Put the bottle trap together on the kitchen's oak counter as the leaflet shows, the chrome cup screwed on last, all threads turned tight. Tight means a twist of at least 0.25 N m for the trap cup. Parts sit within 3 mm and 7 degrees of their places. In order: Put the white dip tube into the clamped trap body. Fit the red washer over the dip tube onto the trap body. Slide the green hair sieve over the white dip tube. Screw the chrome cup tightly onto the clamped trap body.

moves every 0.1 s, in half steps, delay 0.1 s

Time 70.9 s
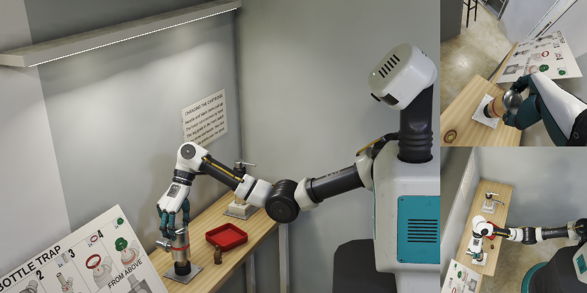C521 R455691581500600500444500417050t515515624i524580626m506580625r490540563l479539557e533665569

R503496497500528500500t503535490i497480496m499480494r500500497l500500498
R502496499500556500500t503533491i497482496m499482495r500500497l500500498
R502496499502584500500t503530493i498484497m500484496r500501497l500500498
R502496499502600500500t503528494i498484498m500485497l500501498
R503496497500602502500t502526495i498485498r500501498l500501498
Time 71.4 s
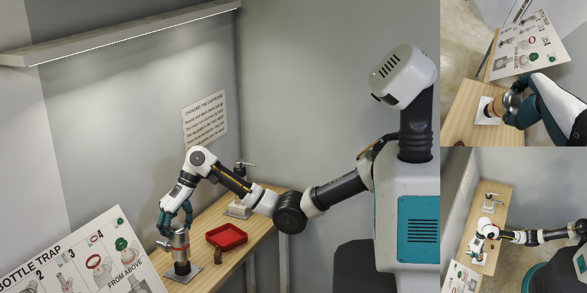C521 R455691581500600501416501446050t515515624i525580625m506580625r490541558l479540553e538672566

R503496497500600502500t502525495m500486497r500501498
R501496496500598500500t502524495i498485498l500501499
R501496496500596500500i498486498r500501499l500501499
R503496497500596500500t502525495i498485498r500502499
R503496497502594500500t502527494m500485496
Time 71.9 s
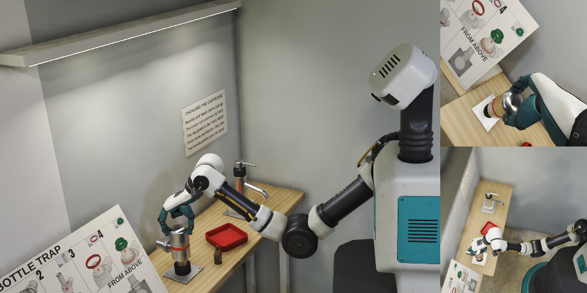C521 R455691581500600500401500516050t515515624i524580626m506580626r490542556l478541551e541682551

R500496498502590499500i498484497
R501496496502578499500
R500496498502566500500
R502496499502558500500
R502496499500554500500
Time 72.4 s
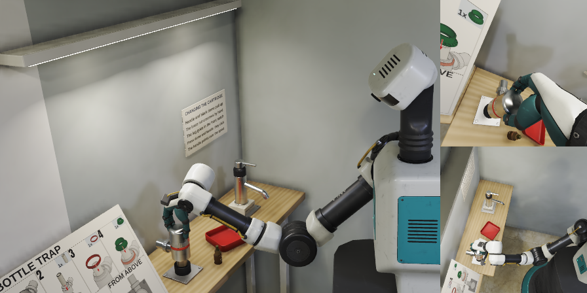C521 R455691581500600500438500578050t514514624i524580625m506579625r490543556l478542551e537679538

R502496499500554500500
R502496499500554500500t505528494i498485498
R503496497502554500500
R503496497502552500500
R502496499500546500500
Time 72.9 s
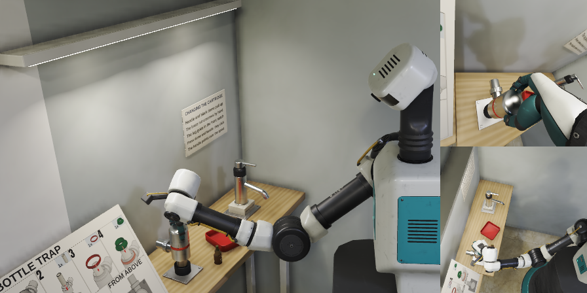C521 R455691581500600500477500597050t511514624i525579625m507580625r490543556l478542551e533674536

R502496499500534500500t510527495i497486498
R504496499500486500500t513527495
R503496497
Rt514528494
hold
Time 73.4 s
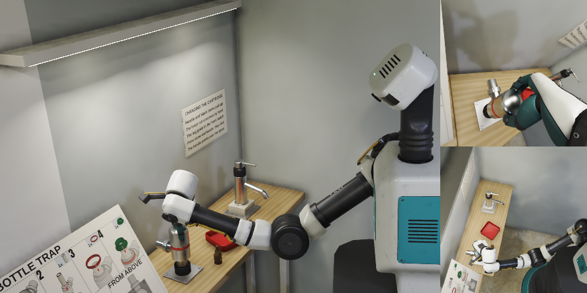C521 R455691581500600500481500598050t514514624i524579626m506579625r490543556l478542551e532672536

hold
Rt504515498i499493499m500493498
Rt500499500i501500500m500499500
Rt500498500i500502500m500502500
Rt501496500i500504500m500504500
Rt502490500i499510500m500510500r500499502l500499501
Rm500510500r500496504l501497503
Rt501495500i499504500m500505500r500499505l501498505
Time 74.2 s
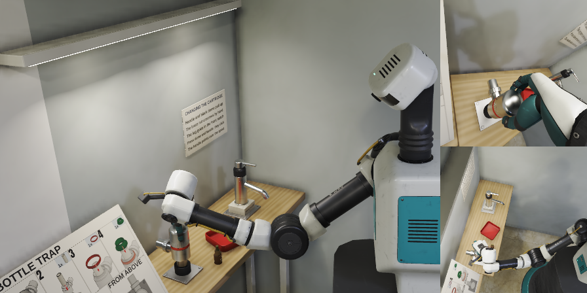C521 R455691581500600500481500598062t514508624i524585626m506585626r490543556l478541551e531672535

Rt501500500r500499503
R502484499t500501500r499501504l500500502
R500464498t500501500r499500504l500500502
R502446499501498502500
R504444499500492502500r500500502l501500502
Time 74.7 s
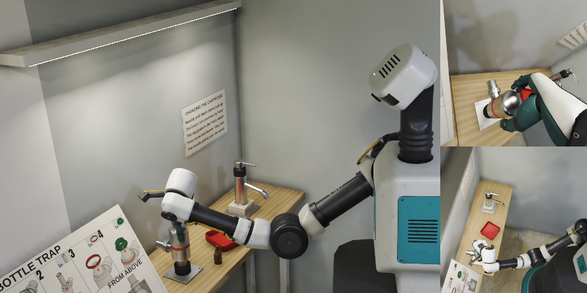C521 R455688581500600500481500598071t515504624i524590626m506590626r490541563l478539556e531671536

R511452505499482504500
R518466511499470504500r500499501l500500502
R525478515500462506500r500499501
R530482514500458508500l500500501
R532482512500460508500
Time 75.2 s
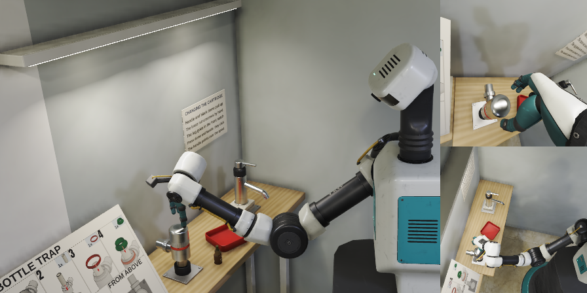C521 R457679583497600499465499594071t515504624i524590626m506590626r490540566l478539559e532673537

R533482508502460509500
R534482504504460509500
R535480499506460510500
R537478493508460510500
R536476488512460511500
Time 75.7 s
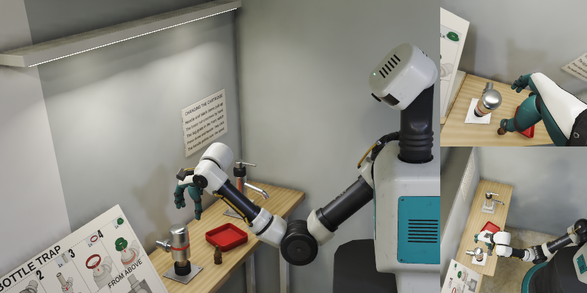C521 R465675585489599499436494577071t515504624i524590626m506590626r490540566l478539560e539681541

R535476484512462511500
R534474480514462510500
R533472475514462510500
R532472471516462510500
R533470467516462508500
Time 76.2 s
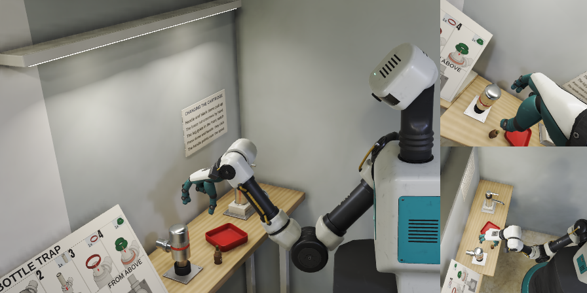C521 R472671582481598504418482554071t515504624i524590626m506590626r490540566l478539560e546687542

R534466465516462508500
R536462464515464508500
R535462466511466505500
R528470472508474502500
R515482483504486501500
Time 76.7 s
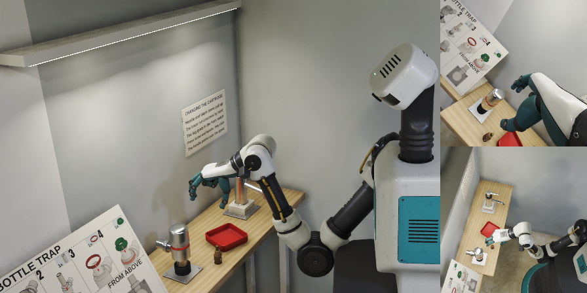C521 R480663575471595509407470521071t515504624i524590626m506590626r490540566l478539560e549690540

hold
R501496496
R500496498500500500500
hold
hold
hold
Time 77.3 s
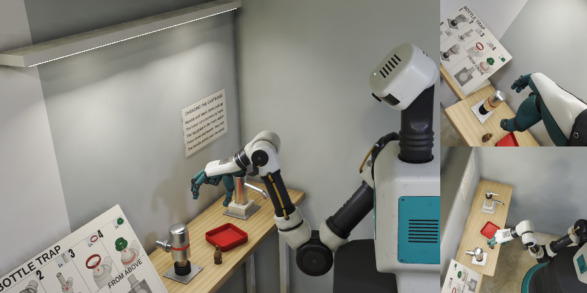C521 R481661573470595509406469514071t515504624i524590626m506590626r490540566l478539560e549689541

hold
hold
hold
hold
hold
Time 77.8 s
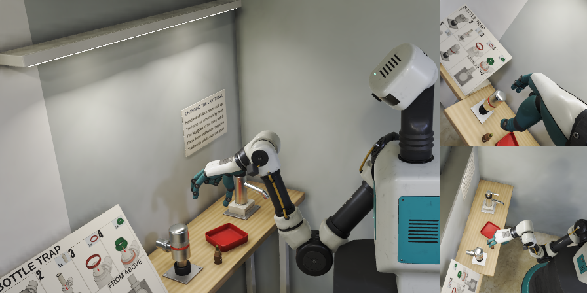C521 R481661573471595509406469514071t515504624i524590626m506590626r490540566l478539560e549689541

hold
hold
hold
hold
hold
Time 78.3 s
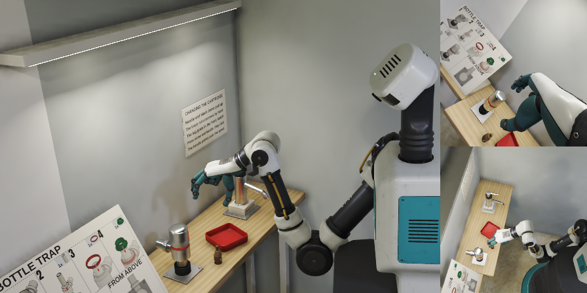C521 R481661573471595509406469515071t515504624i524590626m506590626r490540566l478539560e549689541

done
